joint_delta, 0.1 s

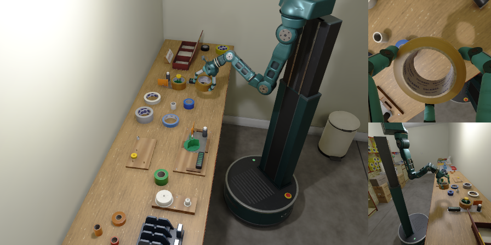R joints 63 3 119 27 -71 140, 322 -351 156, 18 -28 -94, -89 35 -28, 105, tips 0 -63 153, 51 30 153, -52 30 153. Torso joints 811. Base. Camera 1255 1050 1290, -37 -66 -66, -87 49 1

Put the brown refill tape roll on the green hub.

R420488520525474470485t500507500i484492499m516492499
